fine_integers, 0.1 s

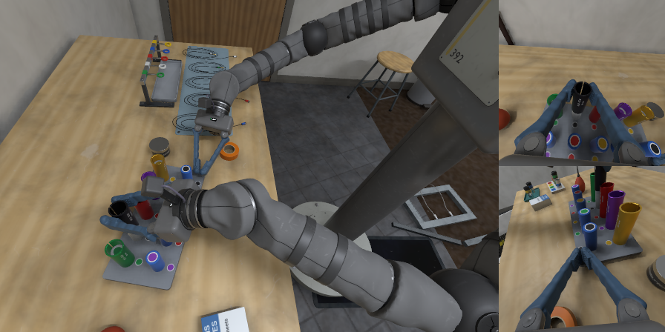R 670 37 31, 26 83 -49, 95 -30 0, 0. L 813 204 128, 89 -19 -42, -22 -98 -1, 24. Camera 629 418 563, -14 -59 -79, -99 8 11
66989,3679,3087,-18520,-13577,-10799,0,81286,20370,12839,25410,-2859,16328,2424

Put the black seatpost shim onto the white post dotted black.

66984,3616,2673,-18572,-13597,-10764,8,81297,20351,12717,25411,-2855,16318,1937
